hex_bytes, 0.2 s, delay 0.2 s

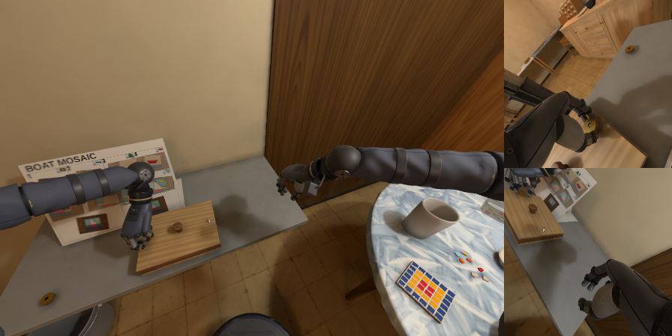R 122 441 351, 0 100 0, -72 0 70, 21, tips 15 29 124, 24 64 125, 6 64 125, -10 40 66, -22 39 60. L -355 548 254, 1 100 0, 9 0 100, 21, tips 16 -28 124, 24 -63 126, 6 -65 126, -10 -43 56, -22 -42 51. Base. Camera 616, 0 68 73, 100 0 0

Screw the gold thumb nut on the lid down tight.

800800800800800800C8B800800800800800800800800800800800800800800800800800800800800800C9D83F8958268147C180F805798821800800800800800800800800800
